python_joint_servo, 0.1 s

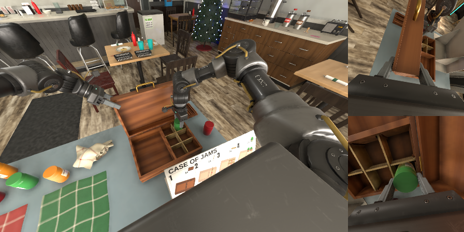R joints 97 31 -122 100 -61 1 -113, 518 -259 96, 0 0 -100, 100 0 0, 56. L joints 104 15 -123 66 -23 53 87, 638 36 273, -17 -68 -71, -97 -1 24, 58. Torso joints 780. Base. Head -26 49. Camera 121 -34 673, 59 -29 -75, -43 -90 0
right.servo_j([1.700, 0.546, -2.126, 1.750, -1.071, 0.024, -1.966])
right.gripper.move(0.056)
left.servo_j([1.813, 0.265, -2.150, 1.143, -0.400, 0.929, 1.520])
left.gripper.move(0.058)
torso.move(0.780)
base.move(0.000, 0.000, 0.000)
head.move(-0.449, 0.849)

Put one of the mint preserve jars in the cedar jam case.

right.servo_j([1.689, 0.545, -2.128, 1.747, -1.064, 0.015, -1.969])
right.gripper.move(0.046)
left.servo_j([1.814, 0.266, -2.150, 1.146, -0.400, 0.928, 1.520])
